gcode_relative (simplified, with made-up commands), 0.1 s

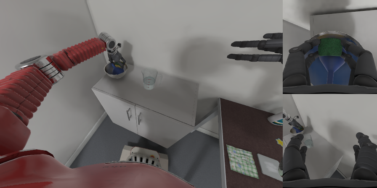R 507 -284 383, 80 49 -35, 53 -85 3, 126, tips 18 -74 147, 18 74 147, -18 74 147, -18 -74 147. L 730 321 84, 42 4 -91, -25 -95 -16, 50, tips 19 35 147, 18 -32 147, -18 -32 147, -18 34 147. Camera 120 14 534, 60 12 -79, 19 -98 0

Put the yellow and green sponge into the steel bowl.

T2 G91 G1 X0.0 Y0.0 Z0.0 A0.0 B0.0 C0.0 S68.4
T2 M100 (thumb) 0.0 1.3 0.0
T2 M100 (index) 0.0 -1.9 0.1
T2 M100 (middle) 0.0 -1.6 0.1
T2 M100 (ring) 0.0 1.6 0.0
